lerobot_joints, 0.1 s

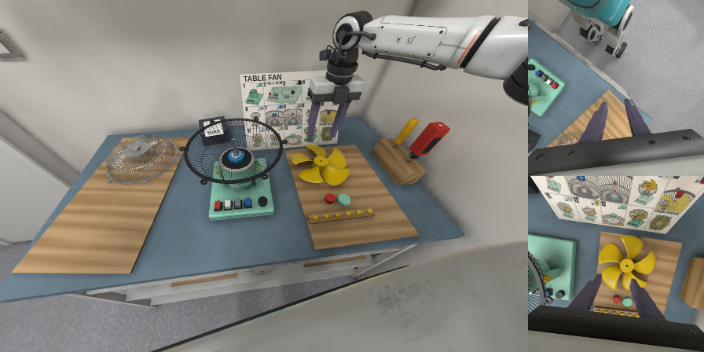R joints 108 45 -110 75 -76 87 36, 550 -326 188, 0 0 -100, -15 -99 0, 66. L joints 142 75 -108 125 120 -108 93, 300 319 313, 0 0 -100, -64 77 0, 40. Torso joints 388. Base. Head -15 50. Camera 144 -21 533, 62 -17 -76, -27 -96 0
{"right_j1.pos": 108.2, "right_j2.pos": 44.7, "right_j3.pos": -110.2, "right_j4.pos": 74.6, "right_j5.pos": -75.7, "right_j6.pos": 86.6, "right_j7.pos": 36.0, "right_grip.pos": 52, "left_j1.pos": 142.1, "left_j2.pos": 74.8, "left_j3.pos": -108.3, "left_j4.pos": 125.1, "left_j5.pos": 120.0, "left_j6.pos": -108.0, "left_j7.pos": 93.0, "left_grip.pos": 31, "t1.pos": 388.4, "forward.pos": 0.0, "left.pos": 0.0, "turn_left.pos": 0.0, "pan.pos": -15.5, "tilt.pos": 49.8}

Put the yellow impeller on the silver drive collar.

{"right_j1.pos": 104.1, "right_j2.pos": 47.0, "right_j3.pos": -113.5, "right_j4.pos": 72.9, "right_j5.pos": -76.9, "right_j6.pos": 80.4, "right_j7.pos": 30.7, "right_grip.pos": 52, "left_j1.pos": 142.0, "left_j2.pos": 74.8, "left_j3.pos": -108.3, "left_j4.pos": 125.1, "left_j5.pos": 119.9, "left_j6.pos": -108.0, "left_j7.pos": 92.9, "left_grip.pos": 31, "t1.pos": 388.7, "forward.pos": 0.1, "left.pos": 0.0, "turn_left.pos": 0.0, "pan.pos": -15.4, "tilt.pos": 49.7}
